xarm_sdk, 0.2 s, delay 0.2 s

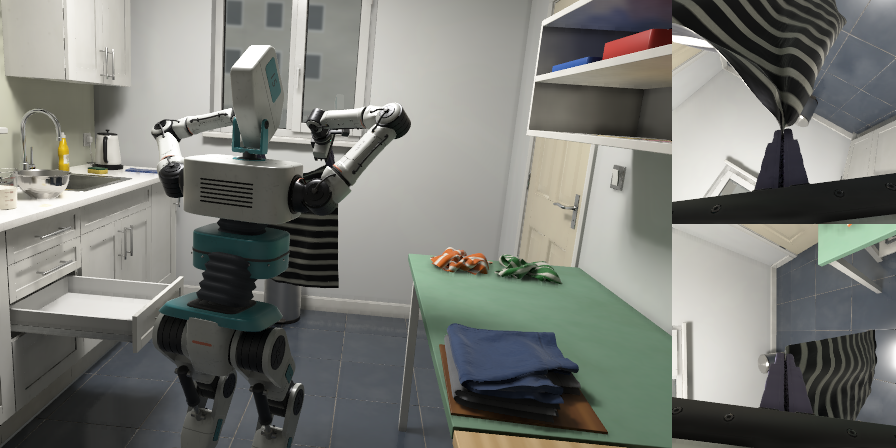R 484 -130 1157, 77 2 -64, -64 -2 -77, 2. L 475 147 1157, 77 2 -64, -47 70 -54, 3. Base. Camera -1403 -747 1353, 94 29 -20, 31 -95 7
right.set_servo_cartesian([483.5, -130.0, 1157.4, -130.0, -0.1, -88.6])
right.set_gripper_position(13)
left.set_servo_cartesian([475.4, 147.2, 1157.0, -140.0, 33.0, -121.5])
left.set_gripper_position(17)
base.move(0.0, 0.0, 0.0)

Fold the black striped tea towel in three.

right.set_servo_cartesian([482.6, -129.9, 1158.0, -129.9, -0.1, -88.6])
right.set_gripper_position(0)
left.set_servo_cartesian([474.5, 147.3, 1157.6, -139.9, 33.0, -121.4])
left.set_gripper_position(0)
base.move(71.4, 0.0, 0.0)
